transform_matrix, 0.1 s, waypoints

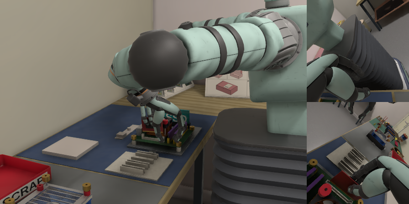R 388 6 94, -10 -4 -99, 9 99 -5, 4, tips 12 30 105, 20 47 106, 6 48 105. L 274 218 132, -1 0 -100, 87 50 -1, 25, tips 12 -21 104, 20 -58 105, 6 -58 105. Base. Camera 82 979 449, 28 -92 -27, -96 -29 0
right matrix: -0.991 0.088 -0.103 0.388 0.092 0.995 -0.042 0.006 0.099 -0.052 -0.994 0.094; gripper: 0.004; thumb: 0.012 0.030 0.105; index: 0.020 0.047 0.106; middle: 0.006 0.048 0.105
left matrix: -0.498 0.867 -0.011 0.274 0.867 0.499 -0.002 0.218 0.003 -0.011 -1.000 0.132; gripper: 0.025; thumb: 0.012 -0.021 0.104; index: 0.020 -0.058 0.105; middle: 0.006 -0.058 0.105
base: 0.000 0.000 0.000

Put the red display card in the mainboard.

right matrix: -0.991 0.093 -0.099 0.389 0.097 0.994 -0.045 0.004 0.094 -0.055 -0.994 0.091; gripper: 0.000; thumb: 0.014 0.041 0.101; index: 0.019 0.041 0.104; middle: 0.005 0.044 0.104
left matrix: -0.498 0.867 -0.011 0.275 0.867 0.498 -0.003 0.219 0.003 -0.011 -1.000 0.132; index: 0.021 -0.058 0.105
